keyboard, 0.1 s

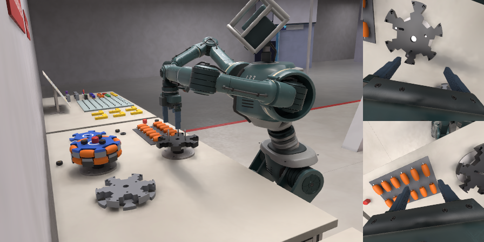R -59 325 1487, 1 100 1, 27 0 -96, 71. L -54 323 1201, -1 100 0, 45 0 -89, 110. Base. Camera 480, -1 26 97, 100 4 0

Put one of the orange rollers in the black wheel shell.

R> a13 f18 s10 q2 x29 L> a7 r2 s22
